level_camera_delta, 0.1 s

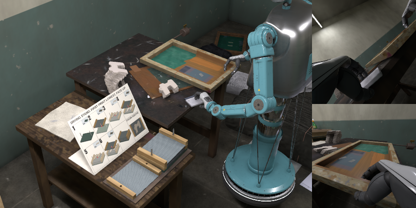R 473 1407 2205, -40 77 -49, -78 0 62, 30, tips 15 24 124, 21 68 125, 4 69 125. L 260 1424 1908, -32 74 59, 36 67 -65, 36, tips 15 -21 125, 21 -72 125, 4 -72 125. Base. Camera 1500, 0 60 80, 100 -1 0

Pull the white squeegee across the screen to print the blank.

R501502500500500500485t500524492i499484495m500491497 L497503505515499508499t501500500i500500500 B500500500
